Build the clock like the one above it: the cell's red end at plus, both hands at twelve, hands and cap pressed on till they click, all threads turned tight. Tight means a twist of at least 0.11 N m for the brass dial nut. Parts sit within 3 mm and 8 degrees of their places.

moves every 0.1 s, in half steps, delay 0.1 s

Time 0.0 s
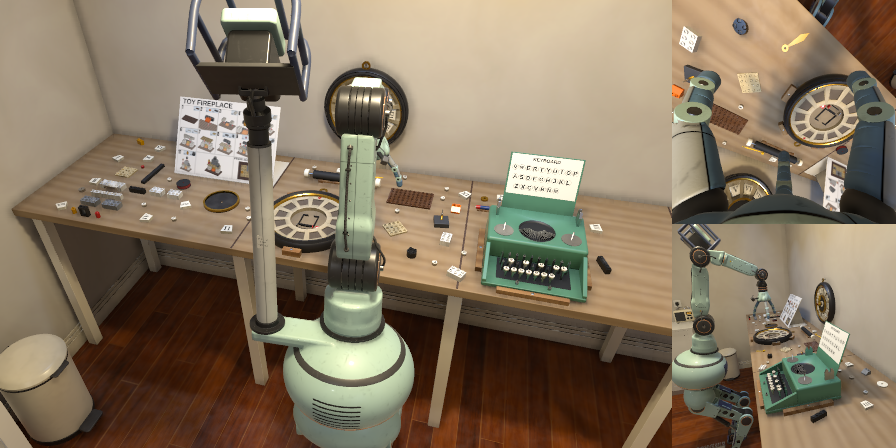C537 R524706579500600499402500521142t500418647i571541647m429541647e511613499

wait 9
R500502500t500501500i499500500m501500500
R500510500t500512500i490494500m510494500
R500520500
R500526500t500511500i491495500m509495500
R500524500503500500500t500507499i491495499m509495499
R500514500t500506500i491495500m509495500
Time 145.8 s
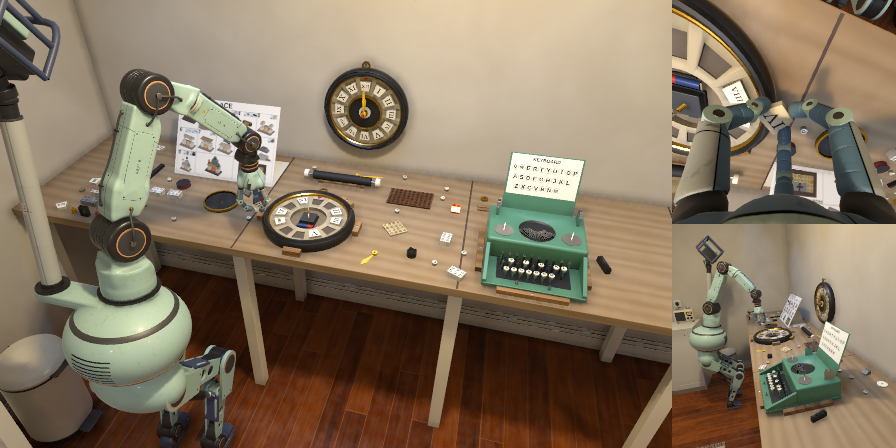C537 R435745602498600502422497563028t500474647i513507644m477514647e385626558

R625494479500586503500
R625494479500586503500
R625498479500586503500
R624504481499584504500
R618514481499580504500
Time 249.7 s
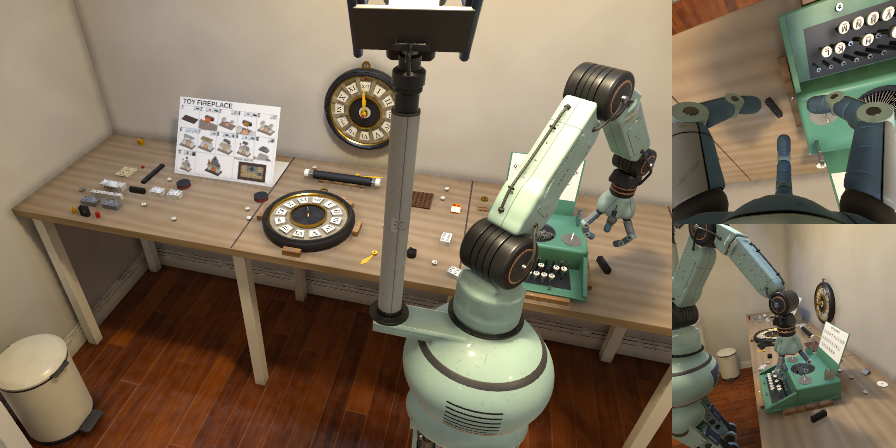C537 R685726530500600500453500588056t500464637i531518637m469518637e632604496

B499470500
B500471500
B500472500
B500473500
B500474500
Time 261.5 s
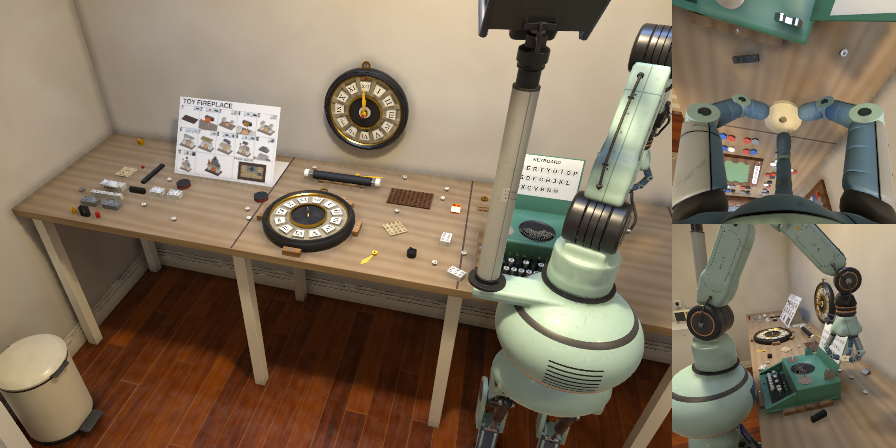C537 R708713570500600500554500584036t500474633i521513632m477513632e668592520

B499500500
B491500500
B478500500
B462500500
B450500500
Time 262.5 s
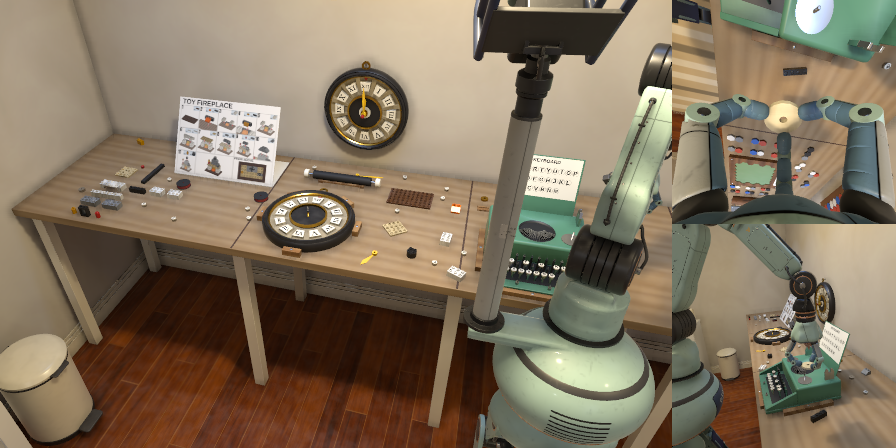C537 R698713537500600500554500584036t500474632i522513633m477514633e658592489

B486500500
B498501500
B502503500
B502506500
B500508500
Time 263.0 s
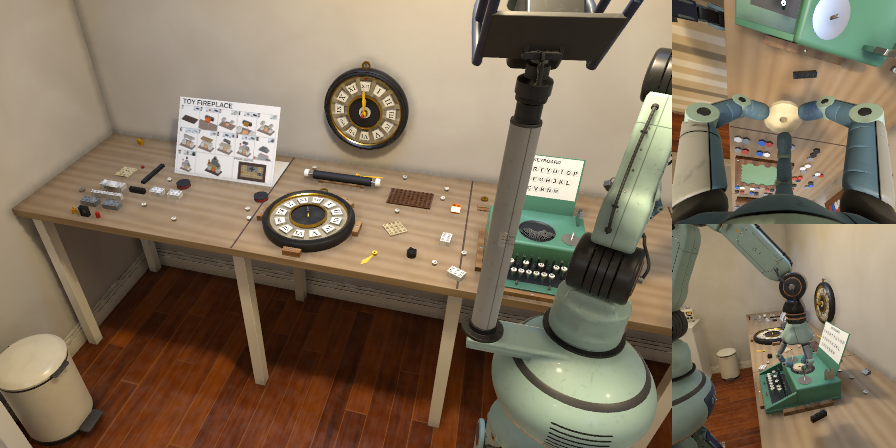C537 R696714533500600500554500584036t500474632i522513633m477514633e656592482

B499511500
B499513500
B500516500
B500518500
B500520499
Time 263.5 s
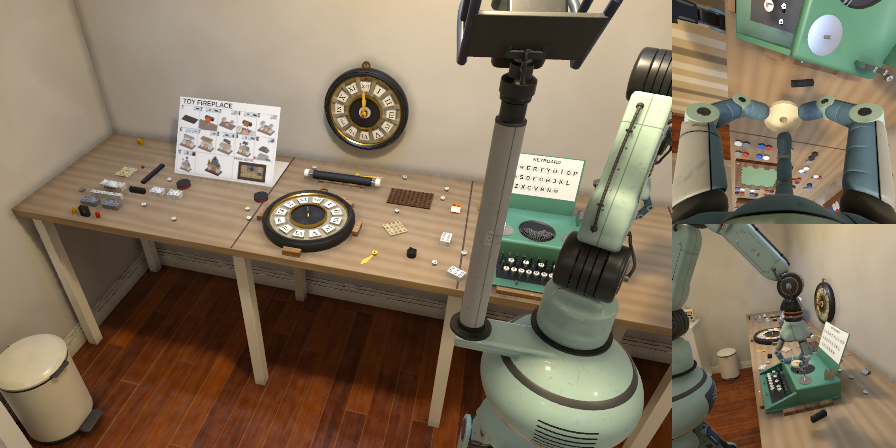C537 R689713534500600500554500584036t500474632i522513633m477514633e650592484

B500523499
B500525500
B500527500
B500529500
B500530500
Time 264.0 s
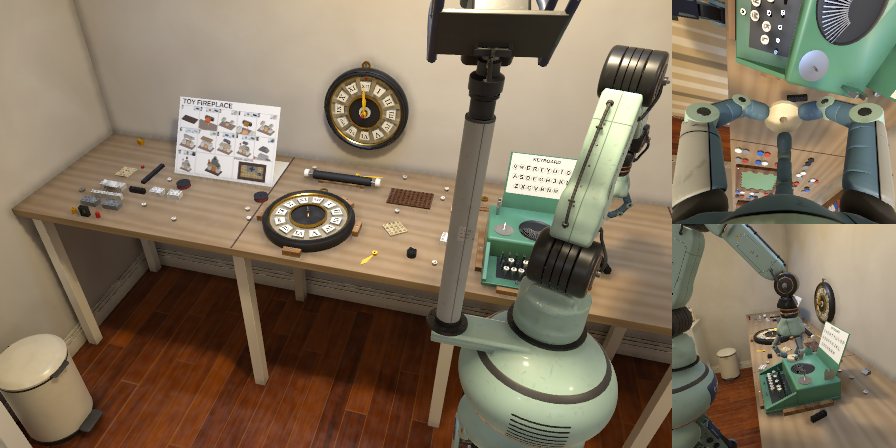C537 R676713538500600500554500584036t500474632i522513633m477514633e638592487

B500532500
B500533500
B500535500
B501536500
B501538500
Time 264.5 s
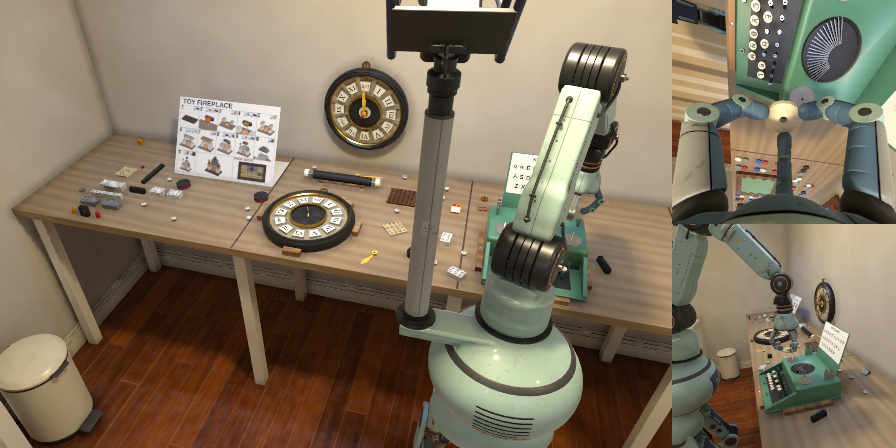C537 R659713543500600500554500584036t500474632i522513633m477514633e621592492

B500538500
B500539500
B500539500
B500540500
B500541500
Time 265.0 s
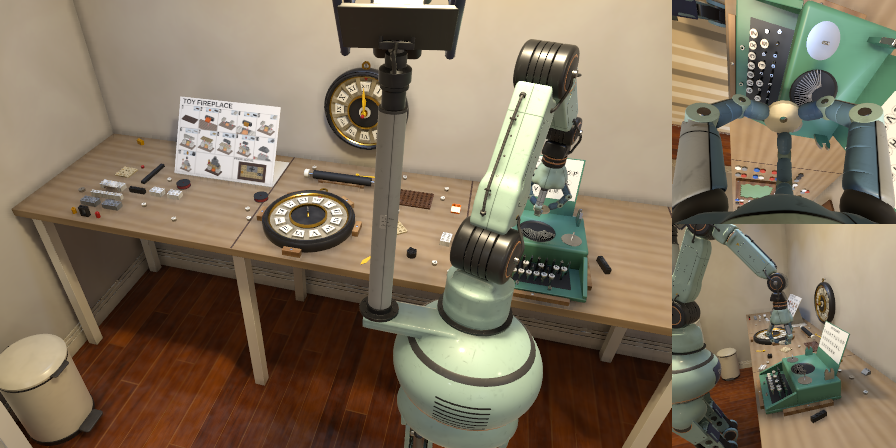C537 R639713549500600500554500584036t500474632i522513633m477514633e601592498

B500541500
B500540500
B500540500
Rt500503499m505496497 B501539500
B501539500
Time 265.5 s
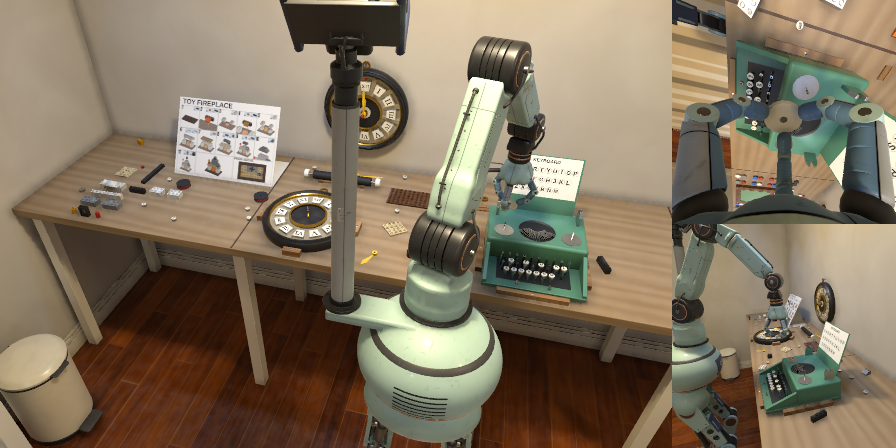C537 R618713555500600500554500584036t500474632i522513633m477514633e580592504

B500538500
B500537500
B500536499
B500535499
B500534500
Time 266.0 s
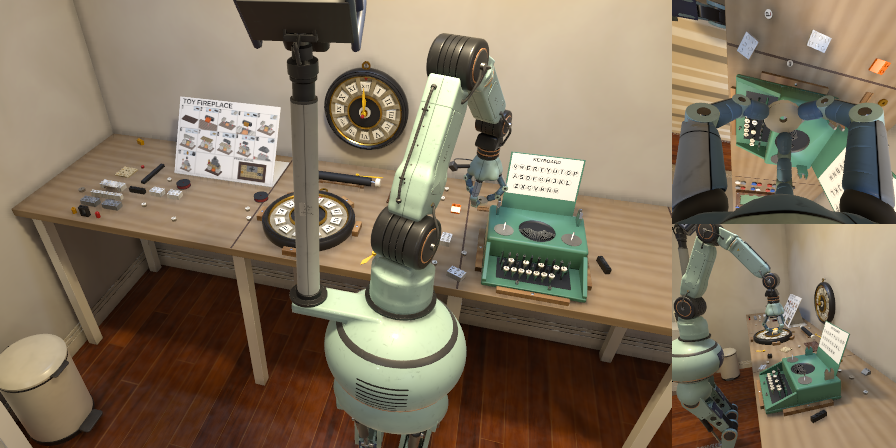C537 R597713561500600500554500584036t500474632i522513633m477514632e557592511

B500533500
B500531500
B500529500
B500526500
B500525500
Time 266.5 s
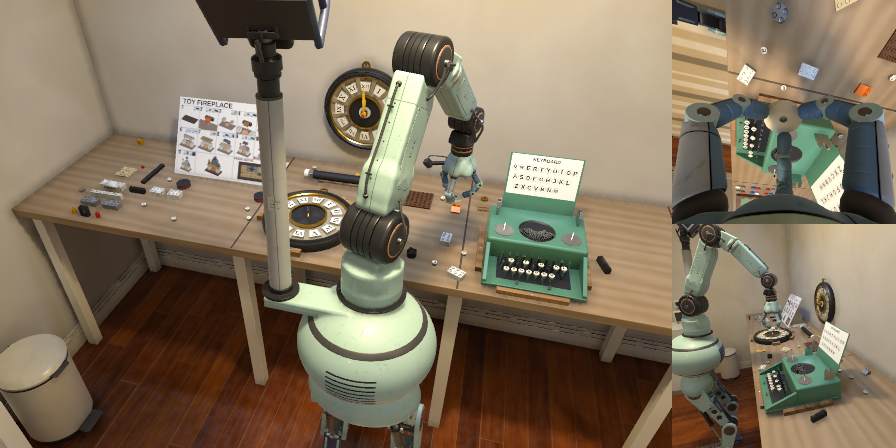C537 R581713566500600500554500584036t500474632i522513633m477514632e541592516

B500523500
B501520500
B501518500
B500516500
B500514500
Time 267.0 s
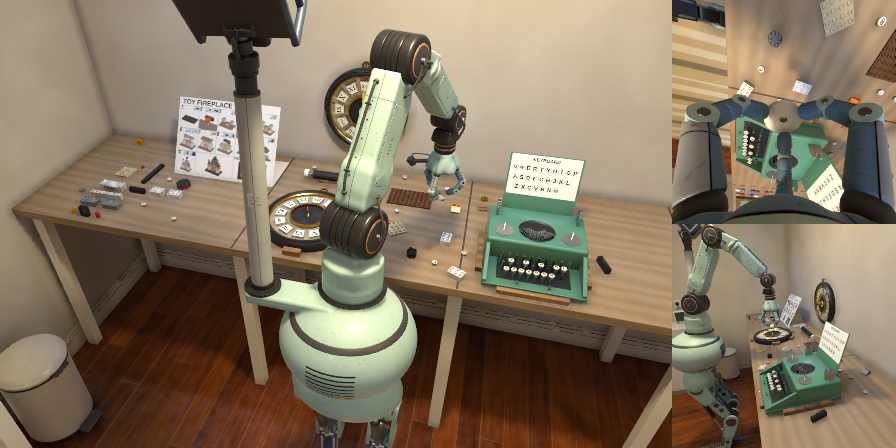C537 R571713569500600500554500584036t500474632i522513633m477514632e531592519

B500511500
B500509500
B500506500
B500503500
B502501500
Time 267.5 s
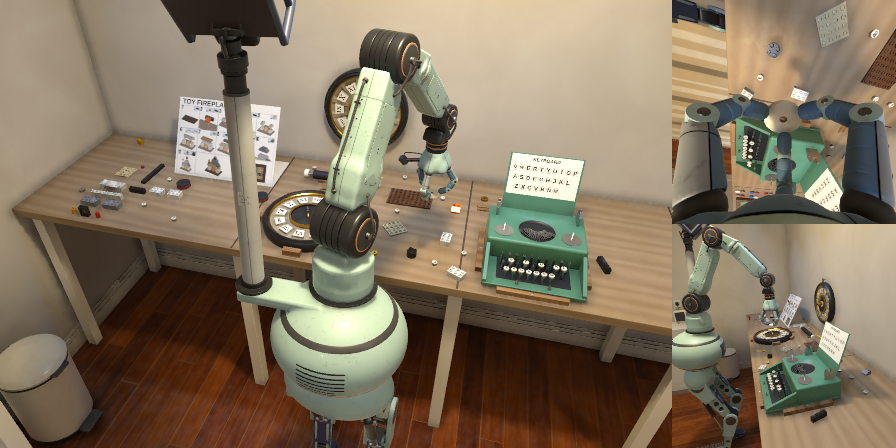C537 R567713570500600500554500584036t500474632i522513633m477514632e527592520

B512500500
B527500500
B542500500
B552500500
B557500500
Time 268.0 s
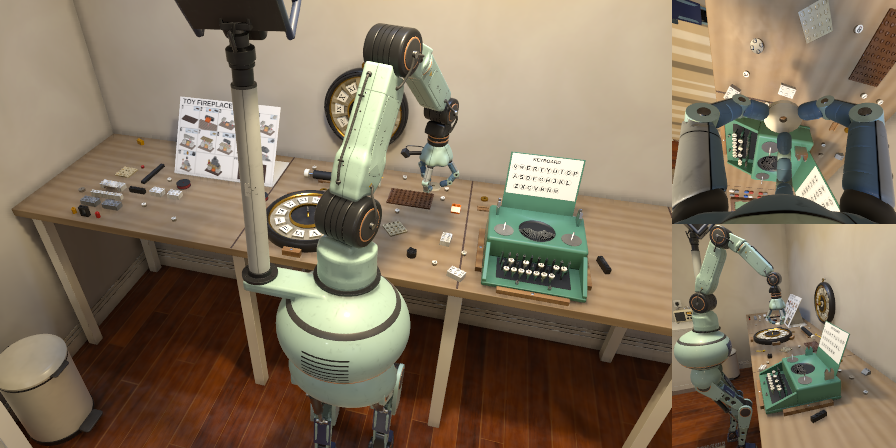C537 R571713586500600500554500584036t500474632i522513633m477514632e531592536

B555500500
B549500500
Ri497500498m504496497 B538500500
B524500501
B509500501
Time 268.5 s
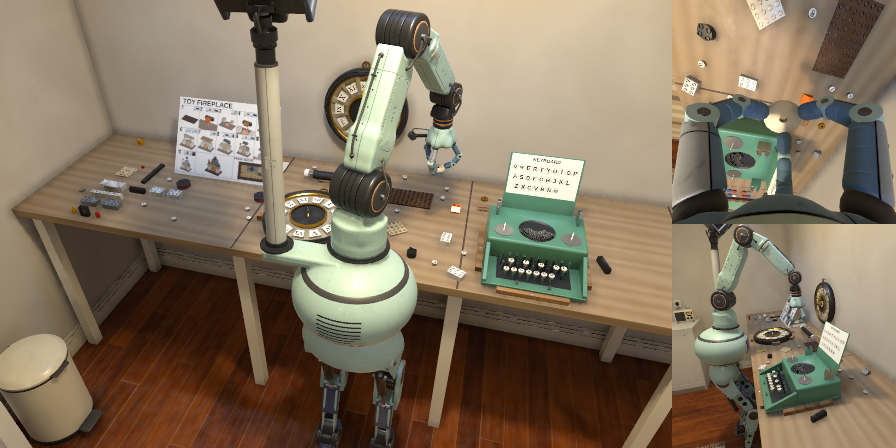C537 R578714609500600499554501584036t500474632i522513632m477513632e537592556

Rt500503499i498500499m503497498
Rt500502499i499500500
hold
hold
hold
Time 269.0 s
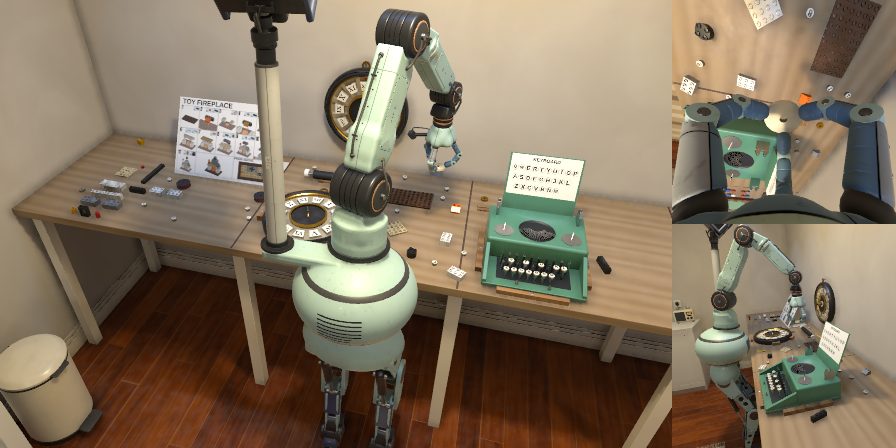C537 R578713609500600500554500584036t500474632i522514632m477513632e538592558

hold
hold
R499506499
R500518497e499518499
R498534496e496538496
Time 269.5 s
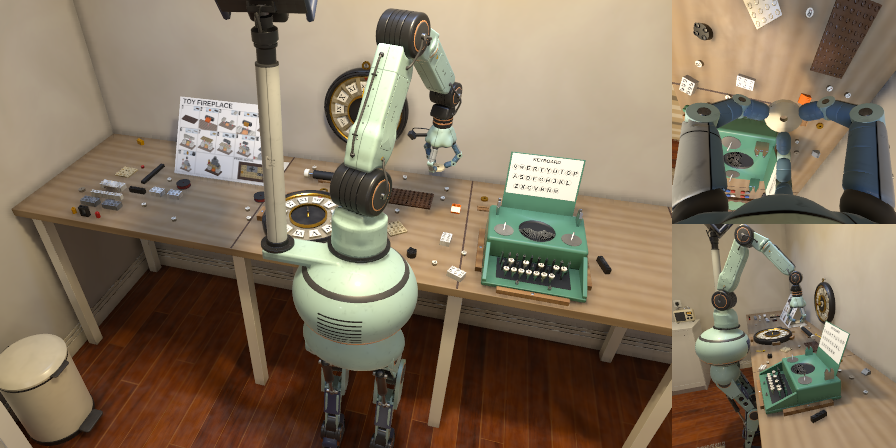C537 R578714609500600500554500584036t500474632i522514633m477513632e538592559

R498546493499500501500e496554496
R500546497500500500500i498498499m503498499e496556499
R502548504e496552499
R502542507e496548496
R500536503e494544495
